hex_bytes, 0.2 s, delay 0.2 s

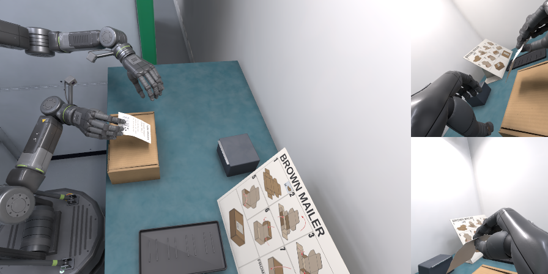R -195 623 520, 96 27 3, 21 -67 -71, 5, tips 14 49 122, 21 56 124, 2 82 123, -12 83 123, -26 85 109. L -138 645 666, 37 85 -38, -59 53 61, 60, tips 15 -9 124, 21 -84 125, 4 -84 125, -12 -84 122, -28 -87 109. Base. Camera 1671, 7 79 61, 100 -9 0

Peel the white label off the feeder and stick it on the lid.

740754806800800800FFF8008008008008008008008008008008008008008008008008008008008008005E6800800800800800800800800800800800800800800800800800800
